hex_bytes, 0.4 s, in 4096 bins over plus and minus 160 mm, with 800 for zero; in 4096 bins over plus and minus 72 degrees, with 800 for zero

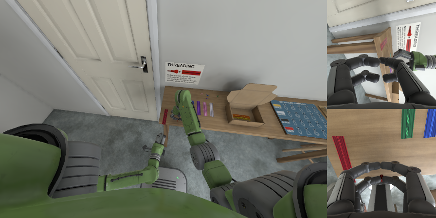R 110 721 398, 1 100 4, 98 -1 -18, 0, tips 18 -8 130, 18 5 130, -18 9 131, -18 -9 131. L -15 725 266, 21 26 94, 22 -95 22, 0, tips 0 0 146, 18 -11 108, -18 -11 109, -18 12 109. Base. Camera 753, 0 84 55, 100 0 0

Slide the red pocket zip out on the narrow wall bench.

68640684A800800800FFF8008008008008017F48008008008008008008057FE802800800800FFF800800800800800800800800800800800800800800800
